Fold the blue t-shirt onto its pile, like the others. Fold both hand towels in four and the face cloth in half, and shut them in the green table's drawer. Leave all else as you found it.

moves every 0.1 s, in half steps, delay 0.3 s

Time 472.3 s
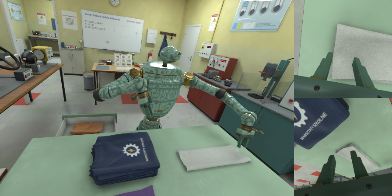C524 R521610428543587477526513596033e434593451 L692652429500596471402494480043e672586514

L522498514 B503487499
L522498514 B503488500
L520500514 B503489500
L518500511 B503490500
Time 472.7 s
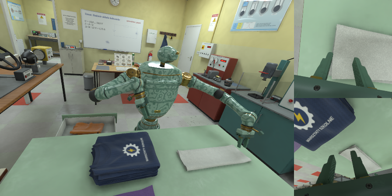C524 R516610425543587477527513596033e429593448 L692652429500596471402494480043e667585512

L516500511 B503490500
L515498509 B502491500
L513498508 B502492500
L511498508 B502493500
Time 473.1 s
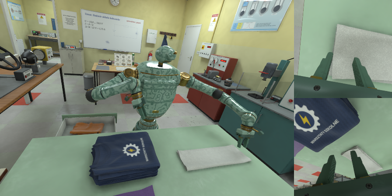C524 R512610422543587477527513596033e424593446 L692652429500596471402494480043e664585510

L511500508 B501494500
L509500508 B501495500
L507498507 B501496500
L506500503 B501497500
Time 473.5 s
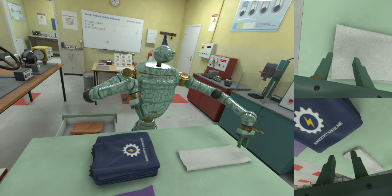C524 R509610421543587477527513596033e421593444 L692652429500596471402494480043e661585509

L504500503
B500499500
hold
hold
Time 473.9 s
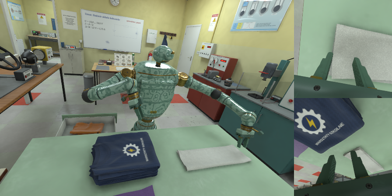C524 R507610420543587477527513596033e420593443 L692652429500596471402494480043e659585508

hold
hold
L503506505
L505512509500498500500
L506522511500496502500
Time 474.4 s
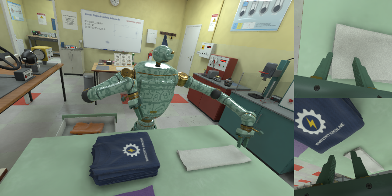C524 R507610420543587477527513596033e419593443 L692652429500596471402494480043e659585508

L508528514500494502500
L508530512500494502500
L507532509502496502500
L503532507502496500500
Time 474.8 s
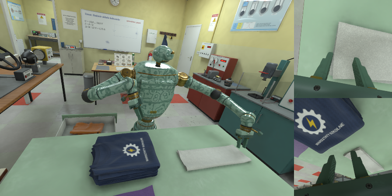C524 R507610420543587477527513596033e419593443 L693654431500596471403493479043e659586509

L501532504500496500500
L500526502
L500518502
L500510502
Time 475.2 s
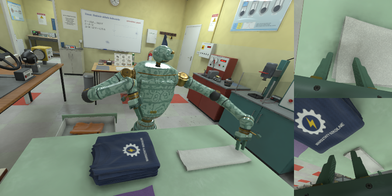C524 R507610420543587477527513596033e419593443 L694661432499596472403492475043e657589507

hold
L500508500502500500503
L500508502502500500503
hold
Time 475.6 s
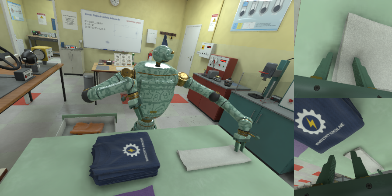C524 R507610420543587477527513596033e419593443 L694665433499596471404491474043e657591507

hold
L500506502500502498494
L498506500500502498488
L496506499
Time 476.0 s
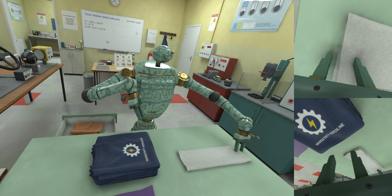C524 R507610420543587477527513596033e419593443 L694665433499596471404491474046e657591506

L496508499500500500492
L496508499
L496508499502500498495
L494506499502500498500
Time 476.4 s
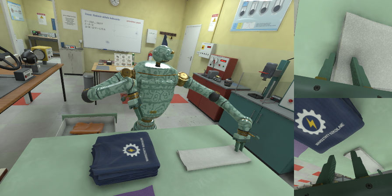C524 R507610420543587477527513596033e419593443 L693665432499596471404491475027e657591507

L496508499500500498494
L496508499500500500500
L496508501502500500494
L494508499
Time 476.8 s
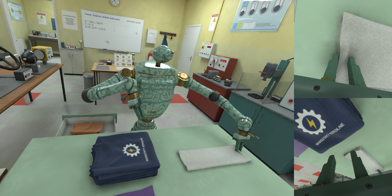C524 R507610420543587477527513596033e419593443 L693664432499596471404491475016e657591507

L494508499500500498494
L492508499
L494508501502500500495
L494508501502500500495
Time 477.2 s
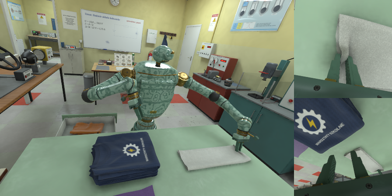C524 R507610420543587477527513596033e419593443 L692664432499596471404491474011e657591507

L494508499502500500495
hold
hold
L498508502500502500500
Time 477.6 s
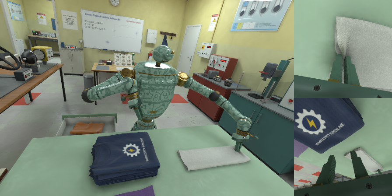C524 R507610420543587477527513596033e419593443 L691664432500596471404492474006e657591508

hold
hold
L498504502
L496498501502500502500
L496492499499500504500
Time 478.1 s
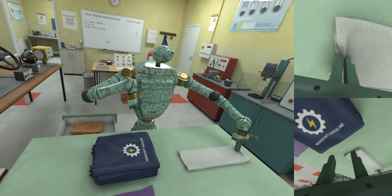C524 R507610420543587477527513596033e419593443 L691664432500596471404492475006e657591508

L496484499499500504500
L496476499499500504500
L496476501499500506500
L498482500
L498486500
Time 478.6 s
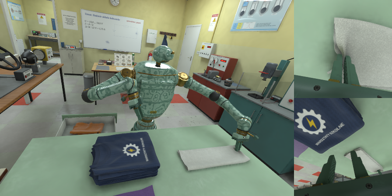C524 R507610420543587477527513596033e419593443 L690663431498596471404490475006e658590509

L498492500500500502500
hold
hold
hold
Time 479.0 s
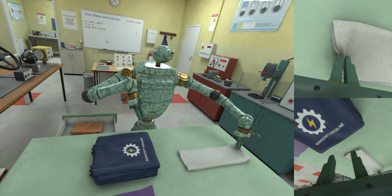C524 R507610420543587477527513596033e419593443 L690659431495595470404487475006e658588509

hold
hold
hold
L500500502
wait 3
L492488499
L483474495
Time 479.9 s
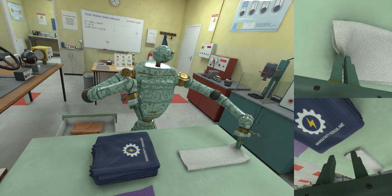C524 R507610420543587477527513596033e419593443 L689658432494595470404487475006e658588509

L469458493
L459450491
L455450488
L451454488500500500500
L451456488500500498500
